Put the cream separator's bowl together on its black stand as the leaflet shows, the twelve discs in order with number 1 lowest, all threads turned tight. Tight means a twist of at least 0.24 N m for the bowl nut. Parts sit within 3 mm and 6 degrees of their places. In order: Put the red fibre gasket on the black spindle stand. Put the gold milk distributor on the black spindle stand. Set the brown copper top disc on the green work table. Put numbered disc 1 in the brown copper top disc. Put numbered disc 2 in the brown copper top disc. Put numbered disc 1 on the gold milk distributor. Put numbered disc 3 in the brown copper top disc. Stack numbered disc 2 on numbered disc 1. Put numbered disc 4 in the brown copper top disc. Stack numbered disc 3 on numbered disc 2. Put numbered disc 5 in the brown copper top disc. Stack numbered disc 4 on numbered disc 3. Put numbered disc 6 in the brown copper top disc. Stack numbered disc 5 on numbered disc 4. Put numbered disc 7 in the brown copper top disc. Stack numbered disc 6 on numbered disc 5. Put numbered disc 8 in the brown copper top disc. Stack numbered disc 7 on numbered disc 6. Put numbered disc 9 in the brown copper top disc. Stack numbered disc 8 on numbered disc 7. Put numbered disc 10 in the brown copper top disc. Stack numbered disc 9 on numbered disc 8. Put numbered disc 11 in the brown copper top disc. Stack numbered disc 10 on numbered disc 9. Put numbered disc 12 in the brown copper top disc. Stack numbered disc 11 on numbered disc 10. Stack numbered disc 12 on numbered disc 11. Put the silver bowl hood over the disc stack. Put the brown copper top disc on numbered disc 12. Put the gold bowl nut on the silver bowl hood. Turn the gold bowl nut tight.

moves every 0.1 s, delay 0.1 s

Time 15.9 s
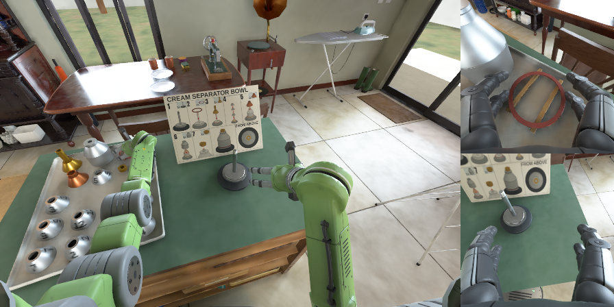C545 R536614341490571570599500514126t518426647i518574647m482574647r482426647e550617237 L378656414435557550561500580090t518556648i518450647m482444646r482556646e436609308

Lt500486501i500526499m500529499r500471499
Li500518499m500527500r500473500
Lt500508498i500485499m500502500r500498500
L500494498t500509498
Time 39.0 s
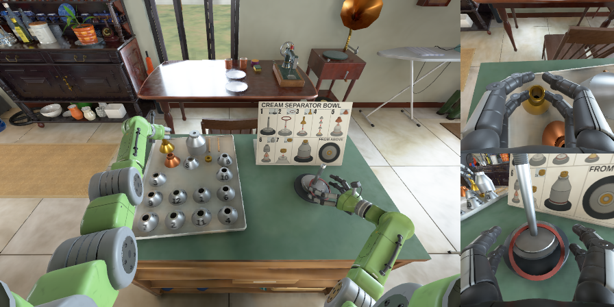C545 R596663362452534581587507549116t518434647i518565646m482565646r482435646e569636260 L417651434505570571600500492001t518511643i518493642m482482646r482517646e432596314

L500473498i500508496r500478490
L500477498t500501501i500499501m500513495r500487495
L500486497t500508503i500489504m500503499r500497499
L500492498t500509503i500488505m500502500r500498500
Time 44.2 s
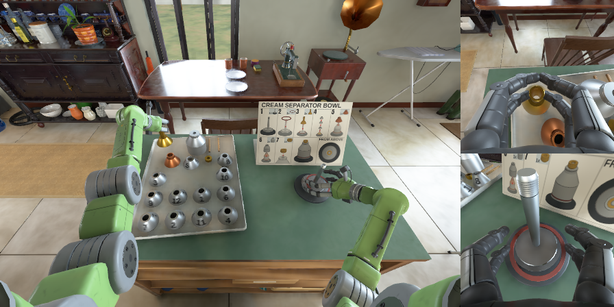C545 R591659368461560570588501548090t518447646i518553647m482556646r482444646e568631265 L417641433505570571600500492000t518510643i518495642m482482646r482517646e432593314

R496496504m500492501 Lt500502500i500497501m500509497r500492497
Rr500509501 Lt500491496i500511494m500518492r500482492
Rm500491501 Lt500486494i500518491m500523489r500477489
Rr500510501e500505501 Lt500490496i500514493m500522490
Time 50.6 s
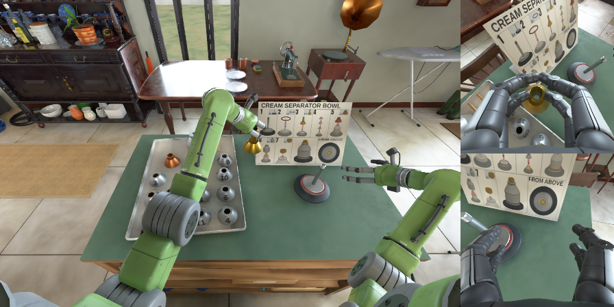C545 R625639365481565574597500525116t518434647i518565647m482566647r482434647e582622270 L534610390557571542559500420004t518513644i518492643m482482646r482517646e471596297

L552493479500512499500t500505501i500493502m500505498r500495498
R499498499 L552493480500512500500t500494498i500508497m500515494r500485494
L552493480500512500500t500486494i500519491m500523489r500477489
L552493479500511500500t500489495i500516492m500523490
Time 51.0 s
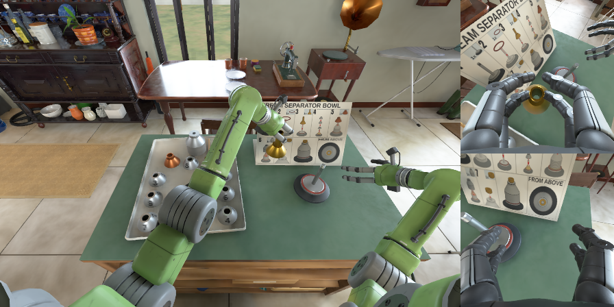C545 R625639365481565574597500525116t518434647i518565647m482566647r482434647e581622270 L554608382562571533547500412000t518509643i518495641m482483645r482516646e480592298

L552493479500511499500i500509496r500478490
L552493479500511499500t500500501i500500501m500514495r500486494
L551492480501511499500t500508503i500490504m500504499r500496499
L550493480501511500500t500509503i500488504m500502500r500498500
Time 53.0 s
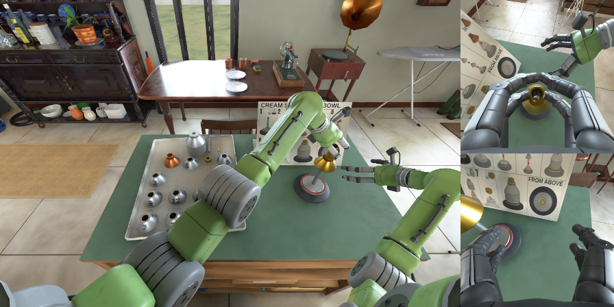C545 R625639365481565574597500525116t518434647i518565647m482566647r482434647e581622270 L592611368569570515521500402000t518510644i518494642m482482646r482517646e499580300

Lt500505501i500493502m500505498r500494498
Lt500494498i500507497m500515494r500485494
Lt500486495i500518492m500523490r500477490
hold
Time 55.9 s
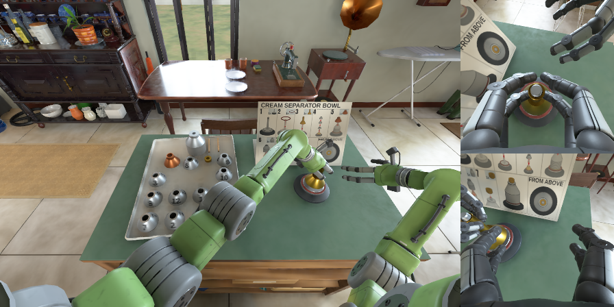C545 R625639365481565574597500525116t518434647i518565647m482566647r482434647e581622270 L592643368569570515521500402000t518508643i518496641m482482646r482516645e498594299

Lt500501500i500501500m500515495r500486495
Lt500508502i500490504m500505499r500496499
Lt500509503i500488505m500503500r500498500
L497499499t500505501i500493502m500506498r500495498
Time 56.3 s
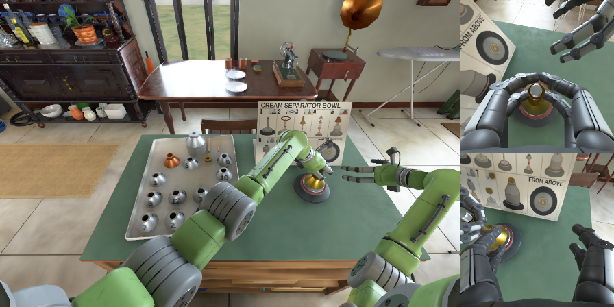C545 R625639365481565574597500525116t518434647i518565647m482566647r482434647e581622270 L592643368569570515521500402004t518513644i518492643m482481646r482516646e498594299

L497500499t500494498i500507497m500515494r500486494
L498500498t500486494i500518491m500524489r500477489
Li500516493r500478490
L499498497t500494497i500509496
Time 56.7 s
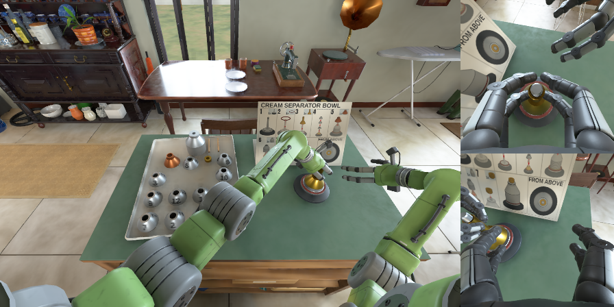C545 R625639365481565574597500525116t518434647i518565647m482566647r482434647e581622270 L592644368569570515521500402000t518508642i518497640m482482646r482516645e498594299

Lt500500501i500500501m500515495r500486495
L500498498t500508503i500490504m500505499r500497499
Lt500509503i500488504m500503499r500499500
L499498499t500505501i500493502m500506498r500495498
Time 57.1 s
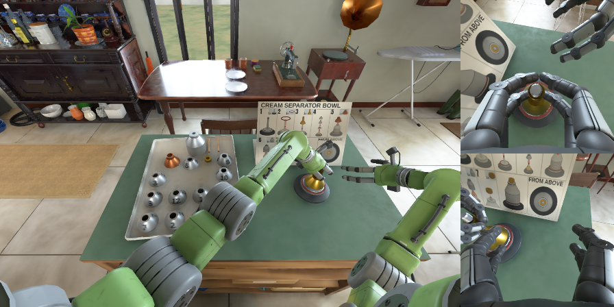C545 R625639365481565574597500525116t518434647i518565647m482566647r482434647e581622270 L592644368569570515521500402009t518514645i518490644m482481646r482517646e498594299

Lt500494498i500508497m500516494r500486495
L498498500t500486495i500518492m500524490r500477490
L497498499m500523490r500478490
Lt500494497i500509496
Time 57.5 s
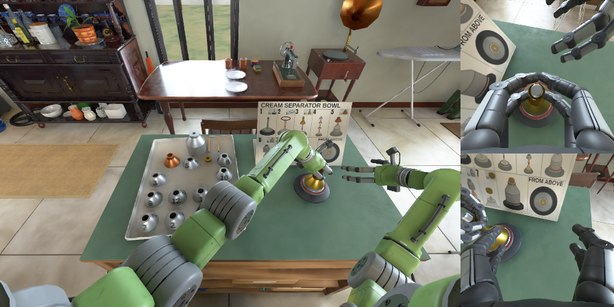C545 R625639365481565574597500525116t518434647i518565647m482566647r482434647e581622270 L592644368569570515521500402000t518508643i518496641m482483646r482516646e498594300

Lt500501500i500501500m500515494r500486494
L498498497t500508503i500490504m500504499r500496499
L499500497t500509503i500488504m500502499r500498499
L499503498t500505501i500493502m500505498r500495498
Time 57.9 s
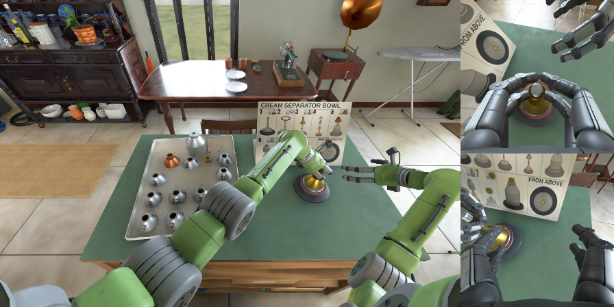C545 R625639365481565574597500525116t518434647i518565647m482566647r482434647e581622270 L592644368570570515521500402009t518515645i518490644m482481646r482517646e498594299

L499505498t500495497i500507497m500515494r500486494
L499506498t500486495i500518492m500524490r500477490
L499505498m500523490
L499506498t500494498i500509496
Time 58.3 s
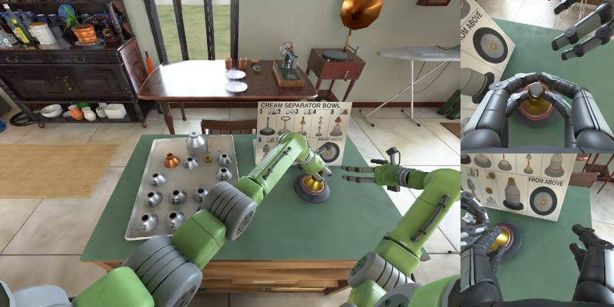C545 R625639365481565574597500525116t518434647i518565647m482566647r482434647e581622270 L592647368569570515521500402000t518508643i518496641m482482646r482516645e498595300

L499504498t500501500i500501500m500515495r500486495
L498503498t500508503i500490504m500504499r500496500
Lt500509503i500489504m500502500r500498500
Lt500505501i500493502m500506498r500495498
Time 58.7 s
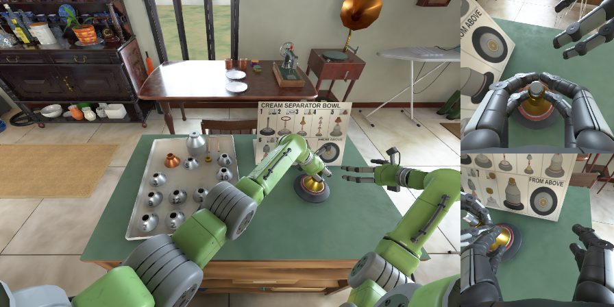C545 R625639365481565574597500525116t518434647i518565647m482566647r482434647e581622270 L592647369570570515521500402009t518515645i518490644m482481646r482517646e499595300

Lt500494497i500507496m500515494r500486494
Lt500486495i500518492m500523490r500477490
Lr500478490
Lt500494498i500509497
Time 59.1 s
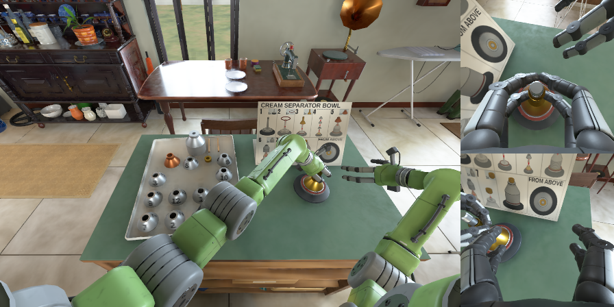C545 R625639365481565574597500525116t518434647i518565647m482566647r482434647e581622270 L592648368570570515521500402000t518508643i518497641m482482645r482516645e499595300

Lt500497498i500504498m500519492r500482492
Lt500507501i500493502m500508497r500493497
Lt500521503i500476505m500491501r500511501
Lt500525504i500467505m500481501r500520501
Lt500521502m500480501r500522501
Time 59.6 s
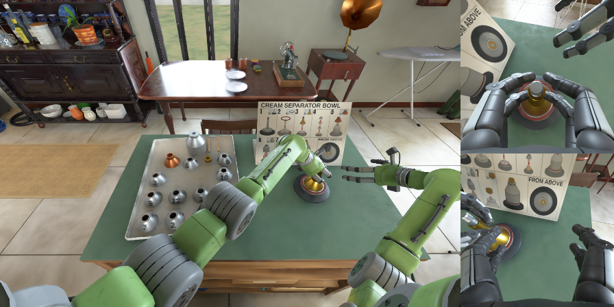C545 R625639365481565574597500525116t518434647i518565647m482566647r482434647e581622270 L592648368569570515521500402033t518527646i518477646m482475646r482524646e499595300

Lm500487501r500514501
Lt500504500m500495500r500505500
hold
L498496498
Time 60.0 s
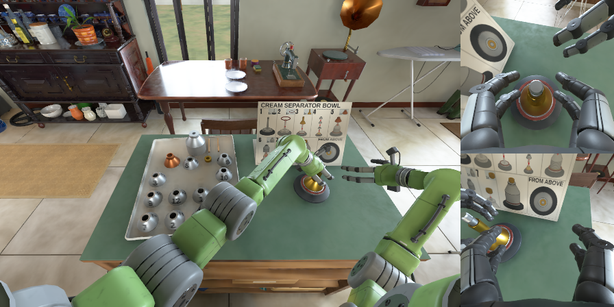C545 R625639365481565574597500525116t518434647i518565647m482566647r482434647e581622270 L592648368569570515521500402058t518537646i518463646m482463647r482537646e499595300

L498487498
L495475499
L486463502e493496501
L475461504500499500500e487501501
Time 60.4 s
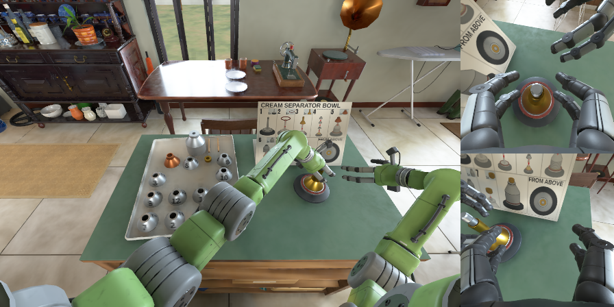C545 R625639365481565574597500525116t518434647i518565647m482566647r482434647e581622270 L590640369569570515521500402058t518537646i518463646m482463646r482537646e497594299

Re502501502 L464471507500495500500
L455485509500491500500
L448499510499490500500
L446503512499490500500
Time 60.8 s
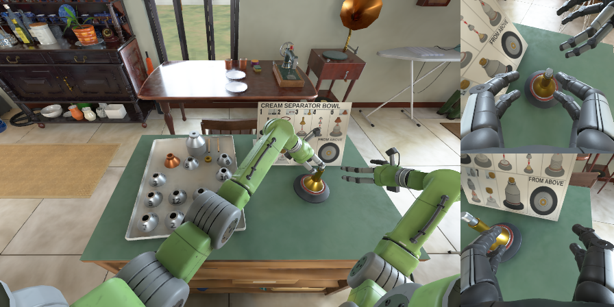C545 R625639365481565574597500525116t518434647i518565647m482566647r482434647e581623270 L573632373568570522531501405058t518537646i518463646m482463646r482537646e487601296

L444507512500490500500
L444507512500491500500
L444508512500491501500
L445508513500491501500
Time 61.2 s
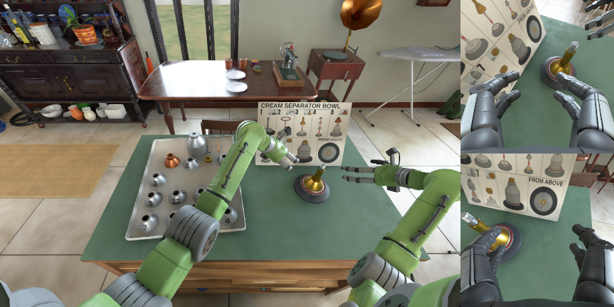C545 R625639365481565574597500525116t518434647i518565647m482566647r482434647e581623270 L551635379564570531543500410058t518537646i518463646m482463646r482537646e476609292

L445508513500490500500
L444508512499490500500
L444507512500490500500
L445506512500491500500
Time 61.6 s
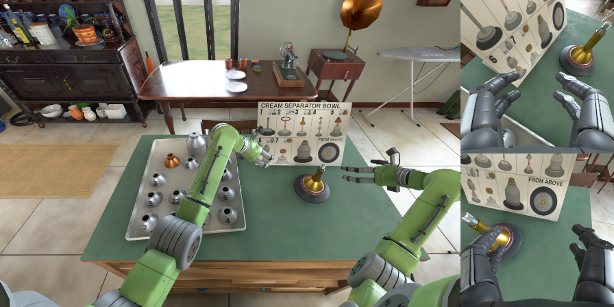C545 R625639365481565574597500525116t518434647i518565647m482566647r482434647e582623270 L528638385559570540555500417058t518537646i518463646m482463646r482537646e466613289

L445507512500491500500
L445507513500491500500
L445508512500490501500
L445507512500490501500
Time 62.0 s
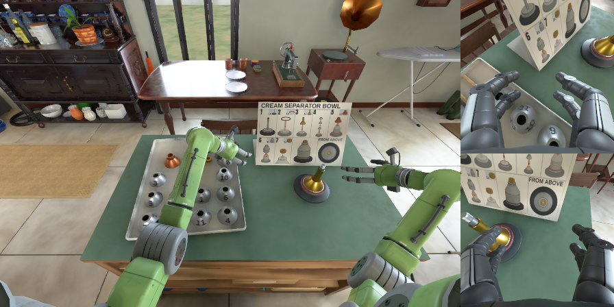C545 R625639365481565574597500525116t518434647i518565647m482566647r482434647e582623270 L506642390554570547566500425058t518537646i518463646m482463646r482537646e458616287

L445507512500490500500
L445506513500491500500
L445507512500491500500
L445507512500490500500
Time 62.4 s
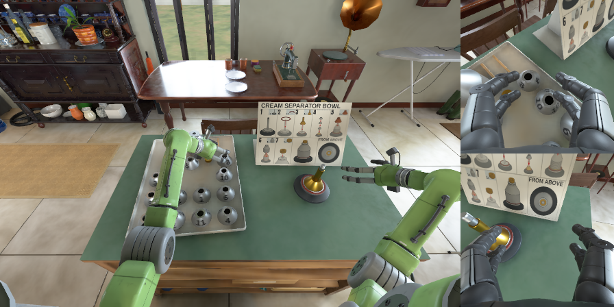C545 R625639365481565574597500525116t518434647i518565647m482566647r482434647e582623270 L483645396547570553575500434058t518537646i518463646m482463646r482537646e451617287

L445507512500490500500
L445506513500490501500
L445507512500490501500
L445507512501490501500
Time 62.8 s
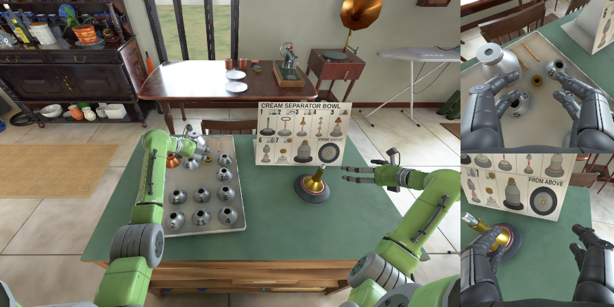C545 R625639365481565574597500525116t518434647i518565647m482566647r482434647e582623270 L461648402539571559583500445058t518537646i518463646m482463646r482537646e445616289

L445507512501490500500
L445506512500490500500
L447506512500490500500
L453507511500491501500
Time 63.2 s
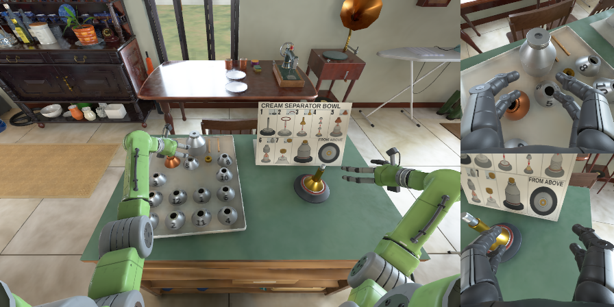C545 R626639365481565574597500525116t518434647i518565647m482566647r482434647e582623270 L439651408531571564590499457058t518537646i518463646m482463646r482537646e438614293

L467511507501494501500
L482511503
L493508500500499500500
hold
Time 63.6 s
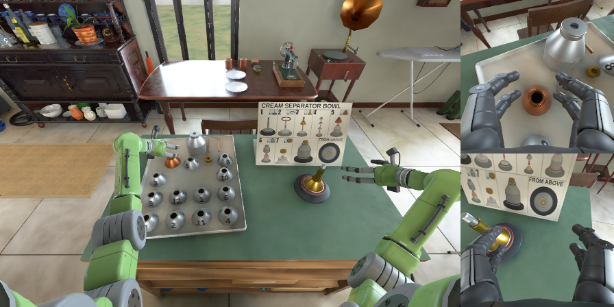C545 R626639365481565574597500525116t518434647i518565647m482566647r482434647e582623270 L429655410528571565592500461058t518537646i518463646m482463646r482537646e434614295

hold
hold
hold
L500505498t500499500i500501500m500501500r500499500
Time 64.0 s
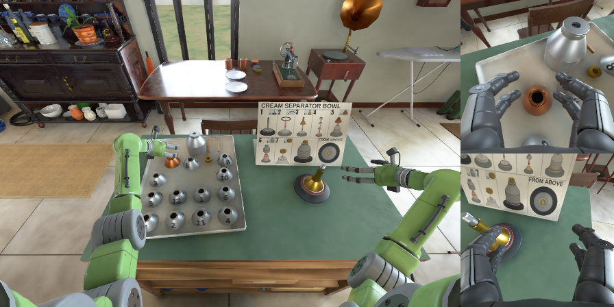C545 R625639365481565574597500525116t518434647i518565647m482566647r482434647e582623270 L429655410527571565592500462058t518537646i518463646m482463646r482537646e434614295

L500510497t500493500i500506500m500507500r500493500
L500513497t500488500i500512500m500512500r500488500
L500512497t500488500i500512500m500512500r500488500
L500508497t500489500i500512500m500512500r500488500
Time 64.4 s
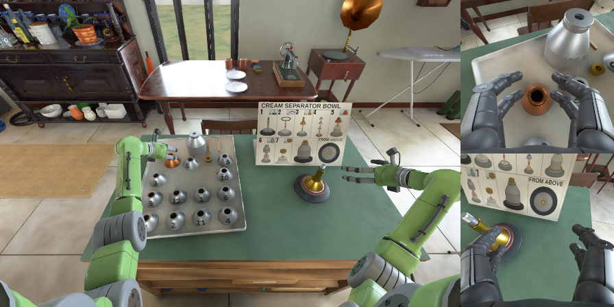C545 R626639365481565574597500525116t518434647i518565647m482566647r482434647e582623270 L429660410527571565592500462037t518526646i518472646m482472647r482527646e434616294

Lt500497499i500503499m500504499r500496499
Lt500492498i500511497m500512497r500488497
L500499499t500488496i500518494m500520493r500481493
Lt500485495i500522492m500524491r500476491
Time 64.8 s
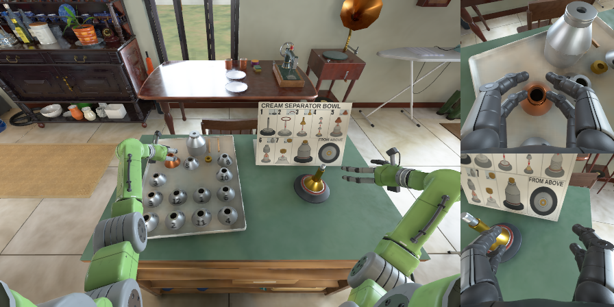C545 R626639365481565574597500525116t518434647i518565647m482566647r482434647e582623270 L429661409527571565592500462014t518516644i518485644m482478646r482522646e434616294

Li500515494
Lt500509504i500488506m500502501r500498501
L500497499m500503501r500498501
L500489499r500497501
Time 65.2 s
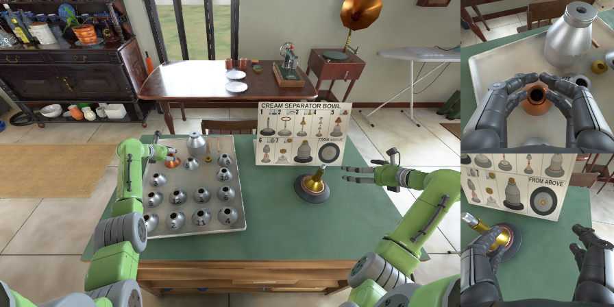C545 R626639365481565574597500525116t518434647i518565647m482566647r482434647e582623270 L430660409527571565592500462014t518516646i518486645m482477647r482523647e435616294

L504479497m500505499
L516470493i500498500m500506499r500495499
L531468489500499500500r500494499e515502489
L544477485m500507498r500493498e520508486
